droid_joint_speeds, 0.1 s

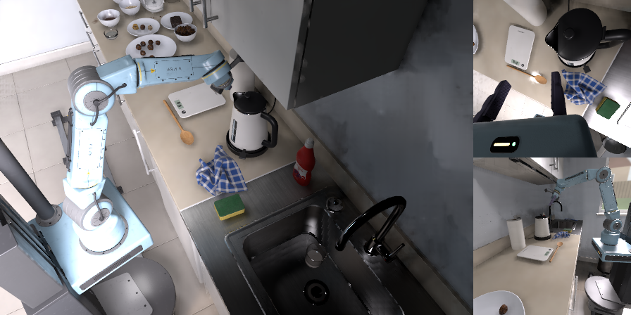R joints -11 16 -24 89 -126 -63 -25, 615 -3 1231, 50 30 -81, 30 -94 -16, 72. Torso joints 533. Base. Camera 38 -739 2025, 40 48 -78, 77 -64 1

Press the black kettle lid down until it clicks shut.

done
